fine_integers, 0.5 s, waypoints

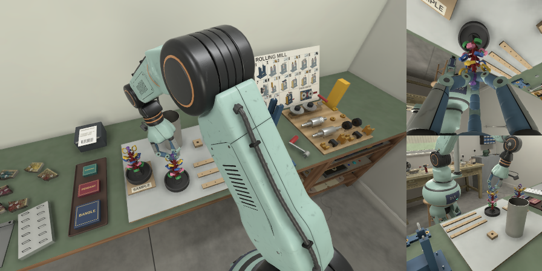R 444 8 178, -34 -11 -93, -13 -98 16, 0, tips 0 -6 144, 5 5 146, -6 5 146. Base. Camera 36 164 736, 56 -40 -73, -58 -82 0
44438,752,17829,29487,-2375,-5077,0,0,-583,14439,517,481,14608,-585,514,14605,0,0,0

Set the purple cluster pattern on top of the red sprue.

44410,664,18102,29472,-2409,-5102,0,0,-69,14163,-431,-259,13981,466,-281,13921,1,-38,0
